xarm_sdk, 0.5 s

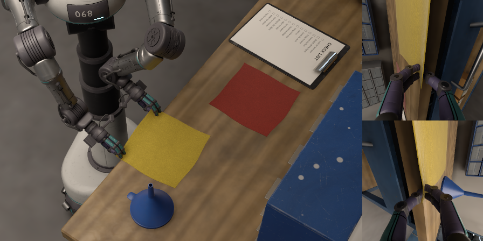R 425 25 904, 61 62 -49, 35 35 87, 0, tips 0 -3 97, 8 6 99, -8 7 99. L 301 146 903, 61 61 -50, -36 -35 -86, 0, tips 0 2 97, 8 -8 98, -8 -7 98. Camera 1336 5 2312, -57 12 -81, 19 98 1
right.set_servo_cartesian([425.3, 24.7, 904.3, 119.6, -0.1, 135.1])
right.set_gripper_position(0)
right.move_thumb(0.0, -2.6, 97.5)
right.move_index(7.6, 6.4, 98.7)
right.move_middle(-7.6, 6.9, 98.5)
left.set_servo_cartesian([301.4, 146.0, 902.5, -120.2, 0.1, -45.2])
left.set_gripper_position(0)
left.move_thumb(0.0, 2.4, 97.0)
left.move_index(7.6, -8.1, 97.8)
left.move_middle(-7.6, -7.4, 97.7)

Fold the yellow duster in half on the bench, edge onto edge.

right.set_servo_cartesian([420.3, 21.0, 1009.1, 134.6, -0.3, 135.1])
right.move_thumb(0.0, 15.2, 87.1)
right.move_index(7.6, -9.6, 91.1)
right.move_middle(-7.6, -9.2, 90.7)
left.set_servo_cartesian([299.1, 141.7, 1009.1, -134.4, 0.2, -44.7])
left.move_thumb(0.0, -13.6, 87.0)
left.move_index(7.6, 6.8, 90.9)
left.move_middle(-7.6, 6.2, 91.8)
